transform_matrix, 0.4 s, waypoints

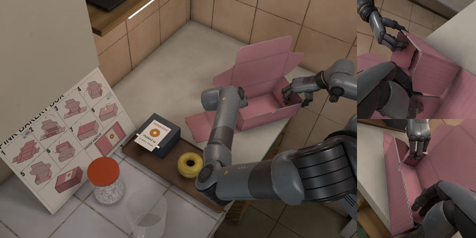R 479 -216 954, 7 -5 -100, 77 63 2, 43, tips 17 17 123, 26 76 125, 6 77 125, -13 40 67. L 588 -4 944, 49 -20 -85, 27 96 -7, 0, tips 16 -41 122, 24 -55 124, 6 -53 124, -14 -43 57. Base. Camera -93 638 1995, 54 -32 -78, -50 -86 1
right matrix: -0.631 0.772 0.070 0.479 0.771 0.635 -0.047 -0.216 -0.080 0.024 -0.996 0.954; gripper: 0.043; thumb: 0.017 0.017 0.123; index: 0.026 0.076 0.125; middle: 0.006 0.077 0.125; ring: -0.013 0.040 0.067
left matrix: -0.827 0.271 0.492 0.588 0.194 0.960 -0.203 -0.004 -0.527 -0.073 -0.847 0.944; gripper: 0.000; thumb: 0.016 -0.041 0.122; index: 0.024 -0.055 0.124; middle: 0.006 -0.053 0.124; ring: -0.014 -0.043 0.057
base: 0.000 0.000 0.000

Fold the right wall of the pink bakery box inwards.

right matrix: -0.835 0.545 0.068 0.496 0.547 0.837 0.005 -0.224 -0.054 0.042 -0.998 0.952; gripper: 0.032; thumb: 0.017 0.025 0.122; index: 0.026 0.073 0.125; middle: 0.006 0.073 0.124; ring: -0.013 0.041 0.065
left matrix: -0.838 0.270 0.475 0.588 0.199 0.960 -0.194 -0.002 -0.508 -0.068 -0.859 0.931; thumb: 0.021 -0.068 0.109; index: 0.023 -0.039 0.117; middle: 0.006 -0.040 0.117; ring: -0.013 -0.043 0.057
